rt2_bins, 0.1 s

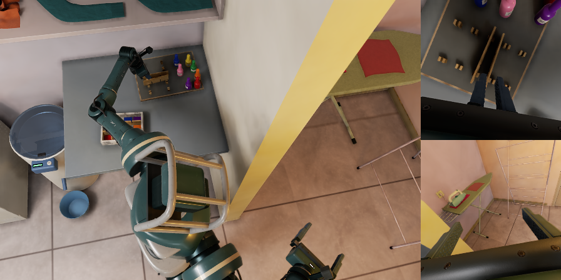R 353 -315 485, 91 24 -33, 24 -97 -5, 110. L 266 721 92, 34 -1 -94, -8 -100 -2, 17. Base. Camera -42 -220 1433, 27 33 -91, 85 -52 6

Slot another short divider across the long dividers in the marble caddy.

0 128 128 128 128 128 128 0 136 132 126 127 129 120 215 128 128 128
